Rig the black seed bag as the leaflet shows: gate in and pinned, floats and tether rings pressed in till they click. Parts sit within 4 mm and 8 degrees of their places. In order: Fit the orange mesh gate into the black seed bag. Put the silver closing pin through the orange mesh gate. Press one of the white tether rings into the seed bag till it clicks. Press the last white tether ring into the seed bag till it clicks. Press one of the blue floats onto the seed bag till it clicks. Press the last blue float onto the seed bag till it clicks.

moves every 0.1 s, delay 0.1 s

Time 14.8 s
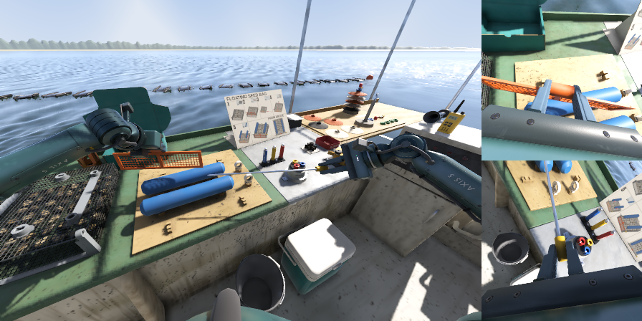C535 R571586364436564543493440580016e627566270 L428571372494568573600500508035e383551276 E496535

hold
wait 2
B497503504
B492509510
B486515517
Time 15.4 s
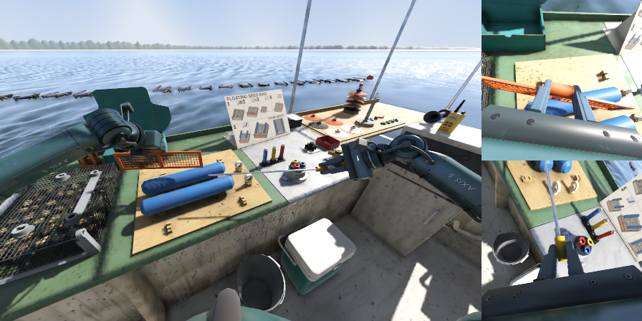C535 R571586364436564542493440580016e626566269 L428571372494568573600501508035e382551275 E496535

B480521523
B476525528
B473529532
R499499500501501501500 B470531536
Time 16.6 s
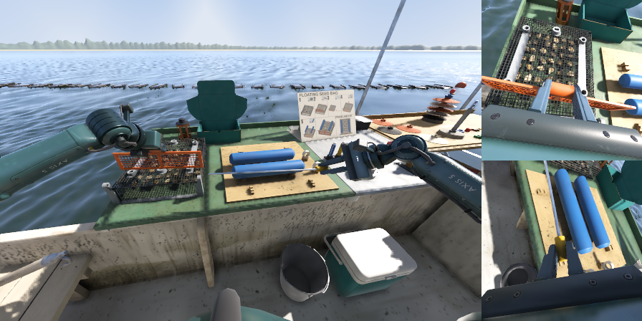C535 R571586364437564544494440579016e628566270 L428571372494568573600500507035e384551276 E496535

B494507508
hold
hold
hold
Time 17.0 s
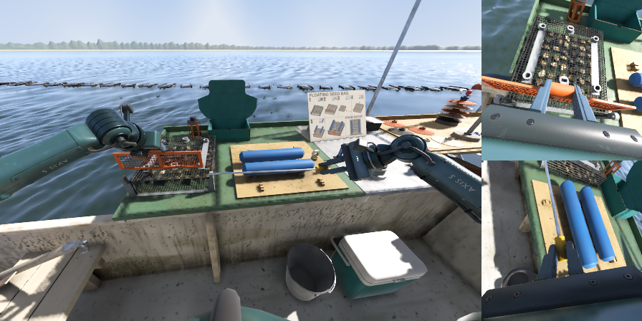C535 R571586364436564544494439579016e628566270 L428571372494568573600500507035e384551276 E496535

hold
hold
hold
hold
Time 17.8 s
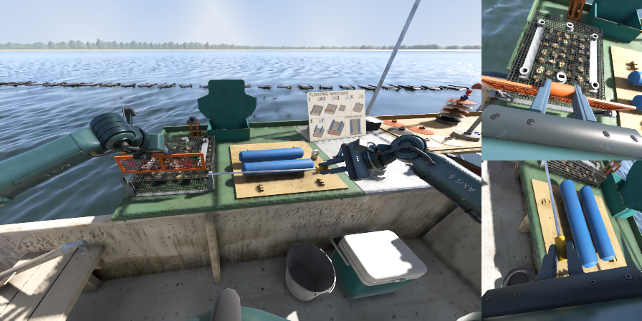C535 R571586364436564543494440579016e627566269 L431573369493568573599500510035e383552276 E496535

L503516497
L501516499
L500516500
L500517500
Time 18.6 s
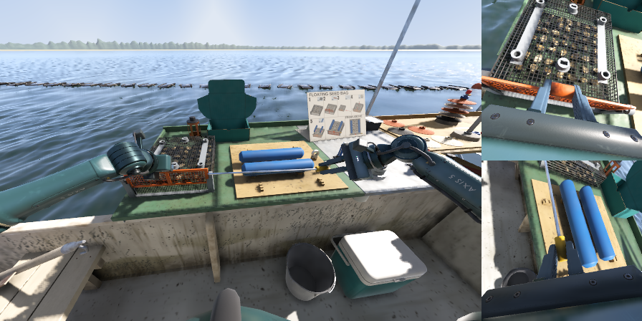C535 R571586364436564543494440579016e627566269 L432590368493568573599500510035e384558275 E496535

L500520499
L500514500
L500509500
L500505500
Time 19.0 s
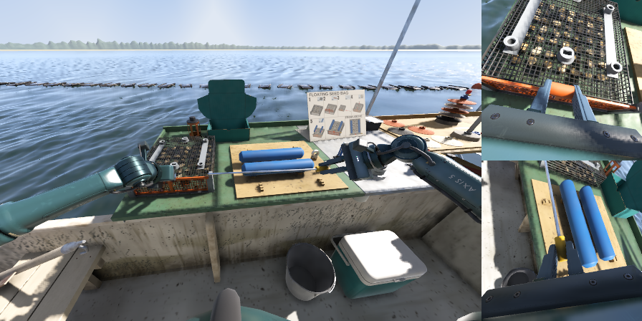C535 R571586364436564543494440579016e627566269 L432598368493568573599500510035e384562274 E496535

hold
L500501499
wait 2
L500501500499500500510
hold
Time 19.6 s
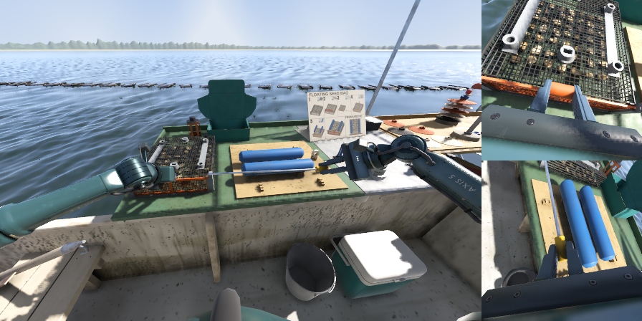C535 R571586364436564544494440579016e627566269 L432599368493568573599500511036e384563274 E496535

hold
L500501500500500500500
R502501505 L500496500500500500510e499495501
R506504515500499500500 L500486500e498492501
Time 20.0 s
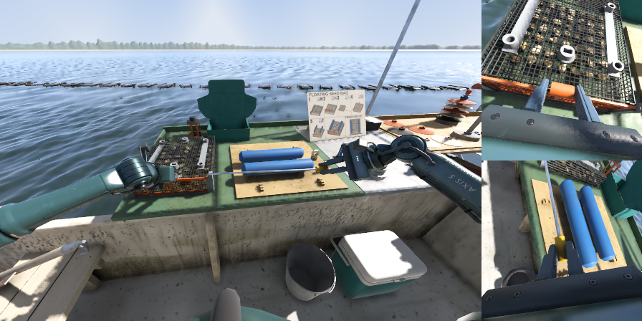C535 R571586365436564543494440579016e627566270 L432598368493568573599500511054e384562274 E496535

R509508525 L500478501e499489503
R511511533500499499500 L500479501e499491502
R511511532500499499500 L500484500
R508508524500499500500 L500490500
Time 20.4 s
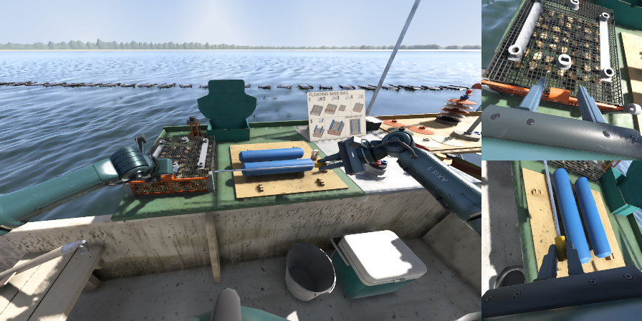C535 R575590376436565542491440580016e621569278 L432590368493568573599500510055e384559274 E496535

R506505515 L500494500
R504502509 L500498500
hold
R500500501500500500500
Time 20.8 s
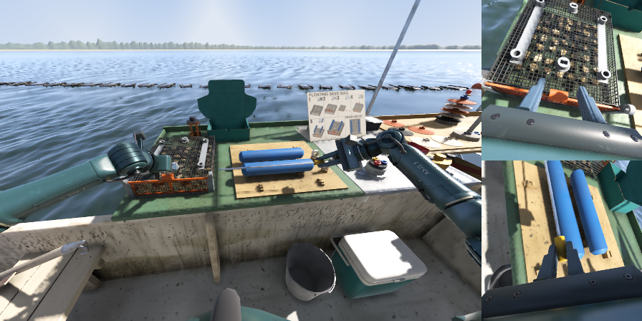C535 R577592382436565541491440579016e616570285 L432588368493568573599500511055e384558275 E496535

hold
hold
R497503500500500500500
R493507500
R491509500500499500500
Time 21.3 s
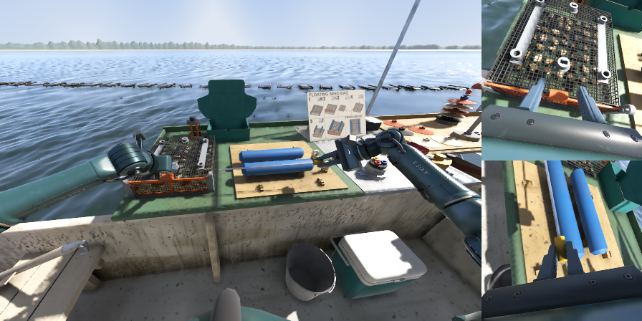C535 R576593382436565541490440579016e616570285 L432588368493568573599500510055e384558275 E496535

R490507500
R488504500500500500500
R485502499
R484501498499500500500
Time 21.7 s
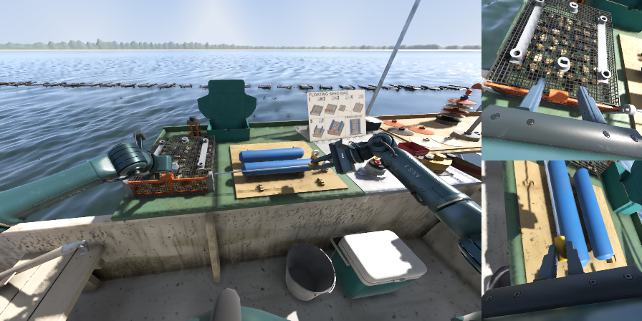C535 R571596382436565541489440579016e615572286 L432589368493568573599500510055e384558275 E496535

R482501497498500500500
R476502497496500500500
R470503497493500500500
R465504496489500500500
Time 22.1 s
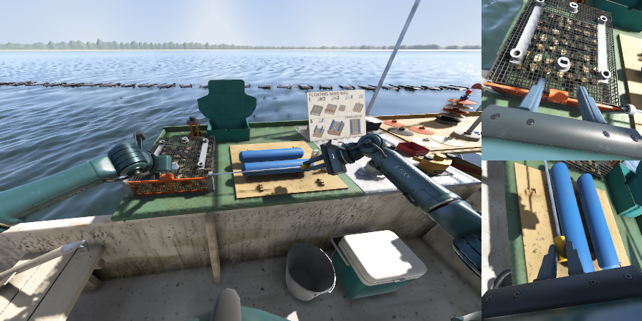C535 R561597381437568538489444582016e612573288 L432589368493568573599500510055e383558275 E496535

R463504495486500500500
R463503495485500500500
R465503495486500500500
R472503496489500500500
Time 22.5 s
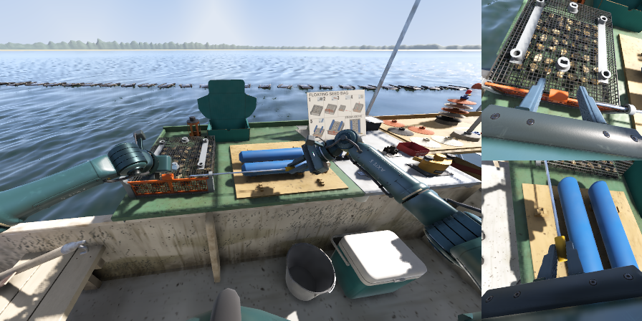C535 R547598379437574525489460591016e605572295 L432589368493568573599500511055e384558275 E496535

R481502498493500501500
R489501499496500501500
R494500499497500500500
hold
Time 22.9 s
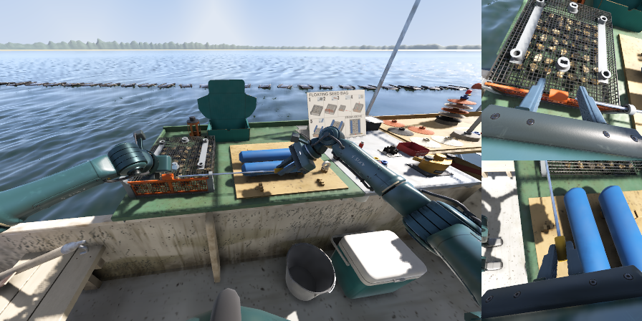C535 R538599377437576516490471595016e599572300 L432589368493568573599500510055e384558275 E496535

hold
hold
hold
R495500500
R490500501500499500500
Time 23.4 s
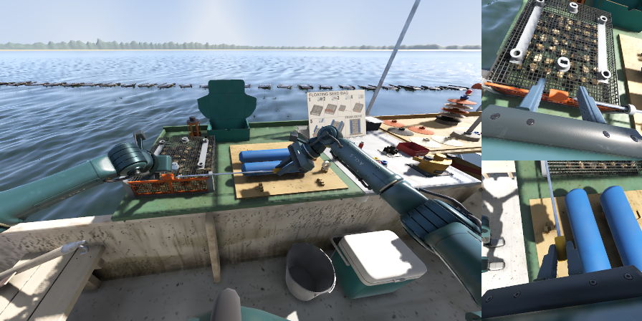C535 R537599377437577515490473596016e599571300 L432589368493568573599500510055e384558275 E496535

R487500500
R485500499
R479500498500500501500
R473499498
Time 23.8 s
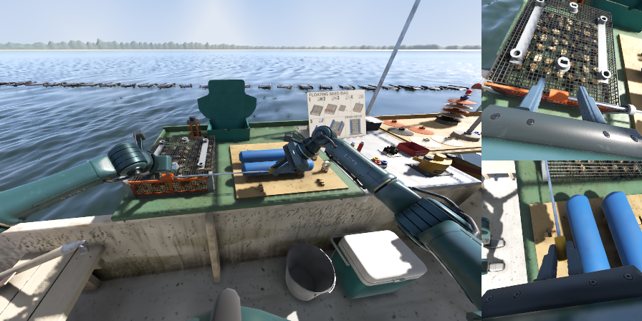C535 R532600377438577514489473596016e596572301 L432589368493568573599500510055e384558275 E496535

R466499497
R460500496
R458500496
R458500496
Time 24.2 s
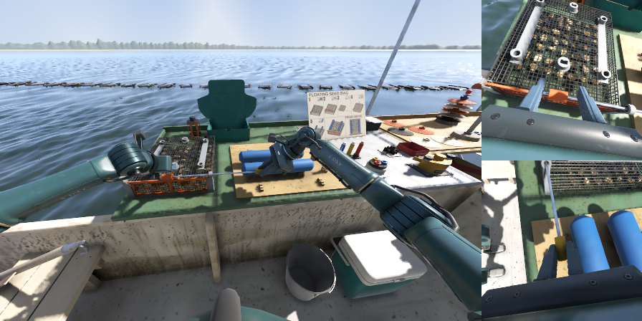C535 R515600375437576514489473596016e587573305 L432589368493568573599500511055e384558275 E496535

R458500496
R459500496500500501500
R466500497
R474499497
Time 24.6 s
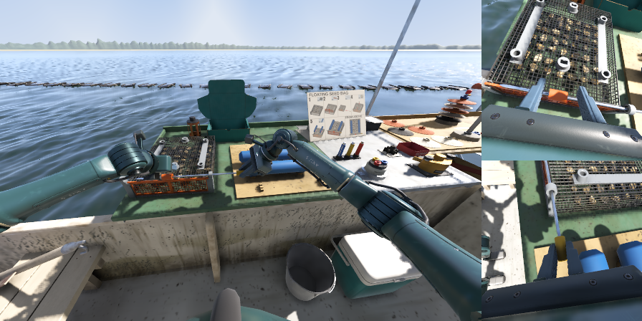C535 R499600374437576515489473596016e580573308 L432589368493568573599500511055e384558275 E496535

R478499498e484503503
R479500498
R480501498
R480500498
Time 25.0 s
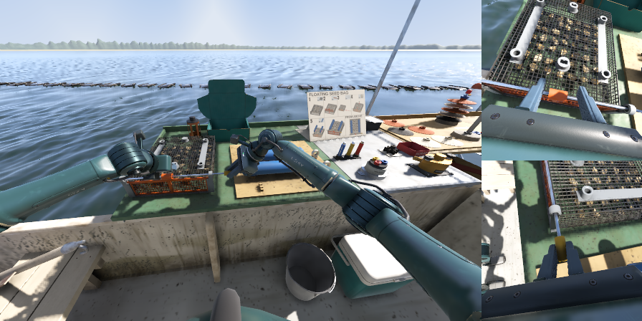C535 R487599372437576515489473596016e571573310 L432588368493568573599500511055e384558275 E496535

R481499498
R483499498
R488500499
R493500499
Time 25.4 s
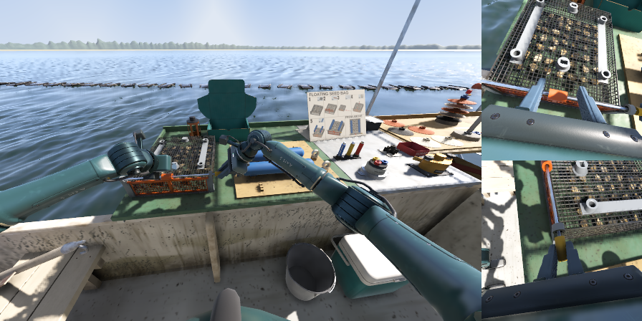C535 R479599371437576515489473596016e566572311 L432588368493568573599500510055e384558275 E496535

hold
R499499500
hold
hold
R499500500500500500510
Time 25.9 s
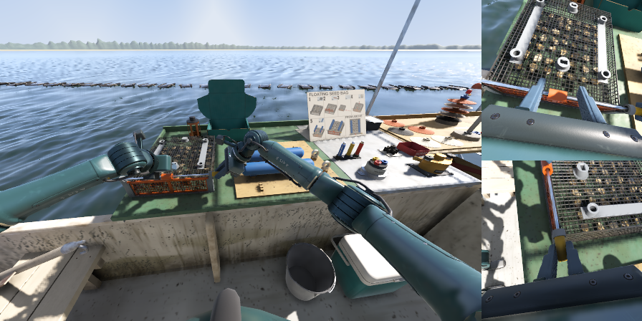C535 R478599371437576515489473596016e565572311 L432588368493568573599500510055e383558275 E496535

hold
hold
R501501500
R502499500500500500508 L498499499
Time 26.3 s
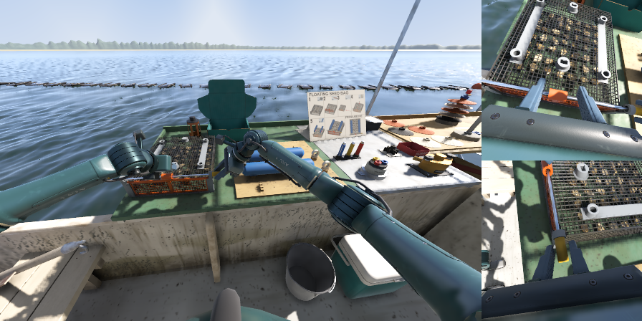C535 R478599371437576515489473596026e565572311 L432588368493568573599500510055e384558275 E496535

R505489499 L489496494500498500500
R510479498500501500522 L479491488500496500500
R521475501499504501500 L468487481500495500500
R531477505499509502500 L458483477501494500500
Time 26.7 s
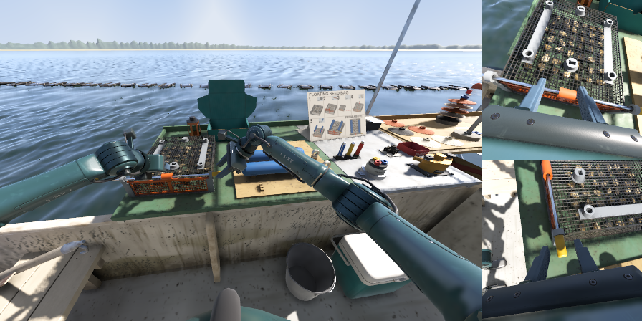C535 R483592371437576516492473596052e570570312 L424585363489568573599500515055e379555268 E496535

R539486509498513502500 L454482475501493500500
R544495512498516503500 L454482474500492501500
R546499513498518503500 L455483475500492501500
R546500513498518503500 L458483477500493500500
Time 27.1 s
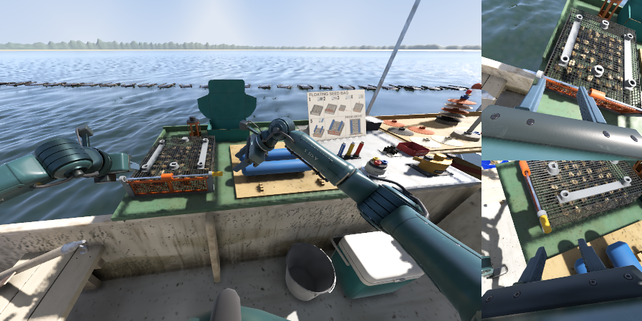C535 R502588376439574529516476596056e584571308 L403577351480567572596500527055e371550251 E496535

R546499514498518503500 L467487481500495500500
R546499513497517503500e523504486 L477491487500497500500
R547500513498517503500 L486495493500498500500
R547500513498518503500 L493497497
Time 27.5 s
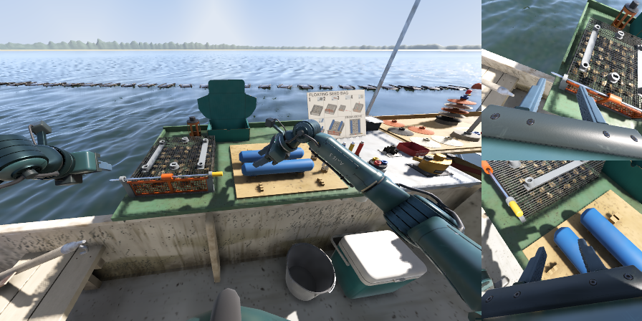C535 R522588383445572542542480588056e595572302 L392573345477567571595500532055e369546241 E496535

R547500513498518503500 L497499499
R546500513498518503500
R547499513498518503500
R547499513498518503500 L500500500
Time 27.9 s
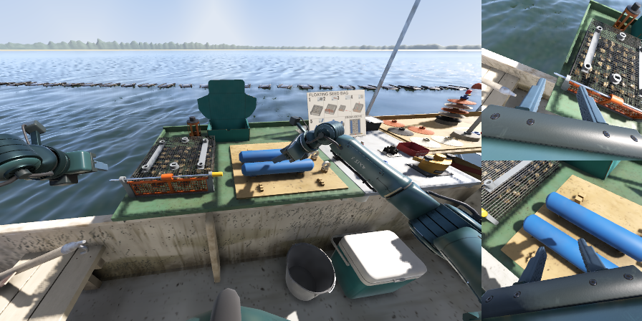C535 R543588389455571554566485574056e604571297 L392572344476567570595500532055e368546240 E496535

R547500513498518503500
R547501512498517503500
R547502512497517503500
R547503512498518503500
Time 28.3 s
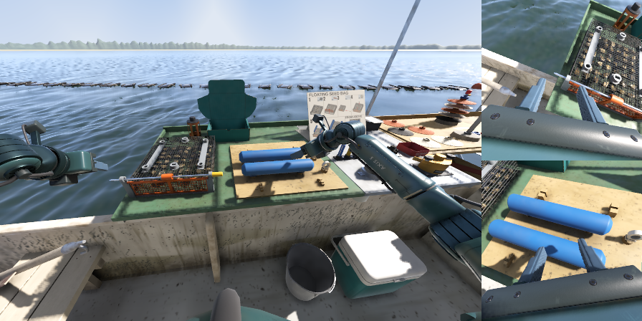C535 R564588394467572562584492554056e609570293 L392572344476567570595500532055e368546240 E496535

R548505512498518503500
R549507511498518503500
R549508511498517503500
R546509510498516502500
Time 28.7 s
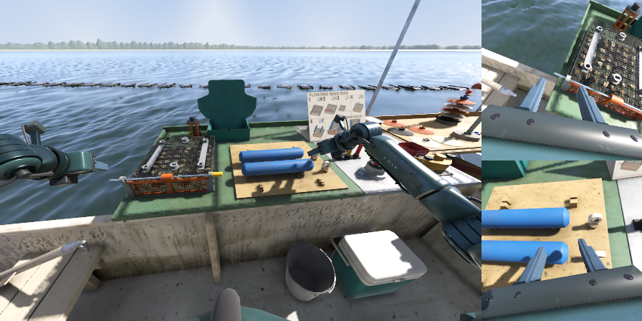C535 R583590399480572566595497532056e611569292 L392572344476567570595500532055e368546240 E496535

R535508508499513502500
R524506506499509501500
R515503503499506500500
R507501502
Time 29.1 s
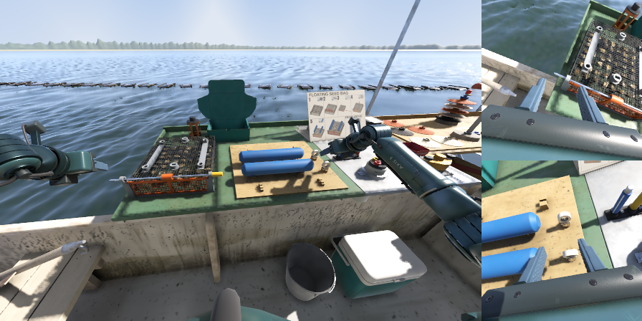C535 R597593402490573567599500516056e611568292 L392572344476567570595500532055e368546240 E496535

R503501501500501500500
hold
hold
R500511501
R501522503
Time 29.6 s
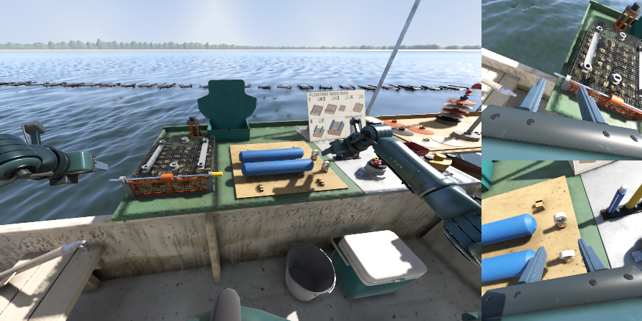C535 R598594403491573568599500514056e611569292 L392572344476567570595500532055e368546240 E496535

R501529503
R501530503
R500526502
R500519501
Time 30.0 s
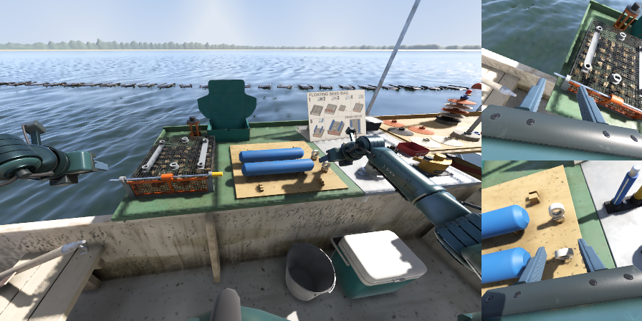C535 R598605404491573567599500514056e609572292 L392572344476567570595500532055e368546240 E496535

R500512500
R500507500
hold
hold
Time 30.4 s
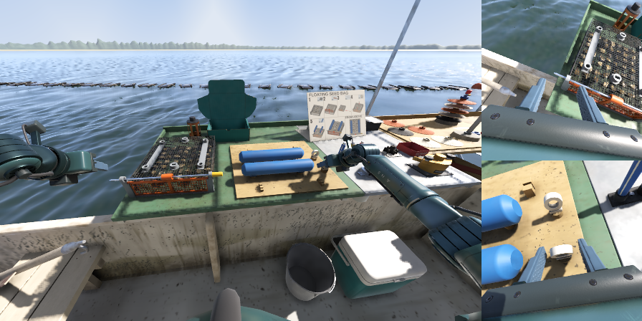C535 R599611404491573567599500514056e608574292 L392572344476567570595500532055e368546240 E496535

R500500500500500500460
R500500500500500500460
R500500500500500500460
R500500500500500500460
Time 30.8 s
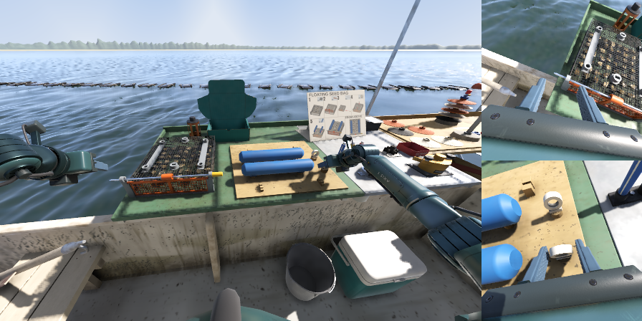C535 R599612404491573567599500514038e608574292 L392572344476567570595500532055e368546240 E496535

R500500500500500500464
hold
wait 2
R500488500
R500475500
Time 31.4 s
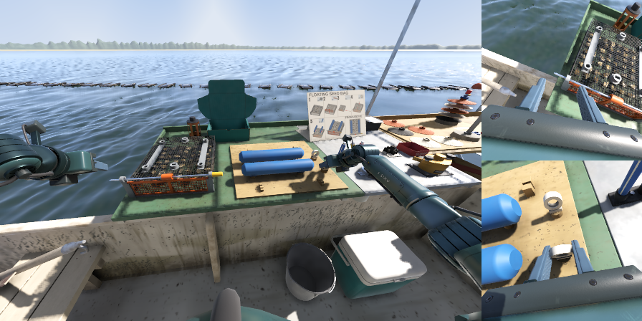C535 R598611404491573567599500514035e608573292 L392572344476567570595500532055e368546240 E496535

R499461499
R496454498
R487454492500501500500
R475462486500502500500
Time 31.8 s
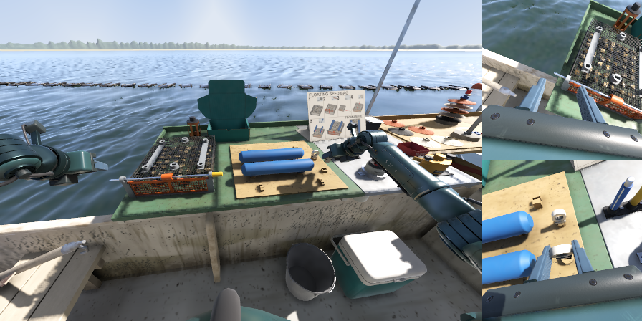C535 R598596404491573568599500514035e610568293 L392572344476567570595500532055e368546240 E496535

R465477480500502500500
R457489477500503500500e501507496
R455496475499503500500
R454498475499503500500
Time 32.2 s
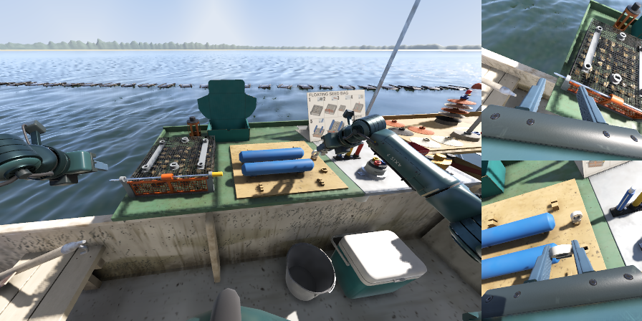C535 R583584395494573568600499510035e612567291 L392572344476567570595500532055e368546241 E496535

R455499475500503500500
R454500474500503501500
R454499475499503501500
R454498475499503500500
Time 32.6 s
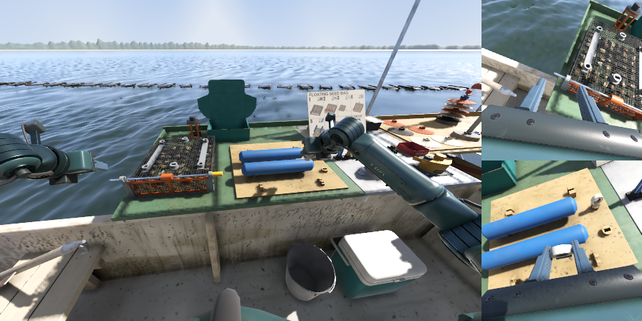C535 R563583384497573569600500505035e610571292 L392572344476567570595500532055e368546241 E496535

R455497475500503500500
R455498475500503500500
R455499475499503500500
R455498475499503500500e475495519
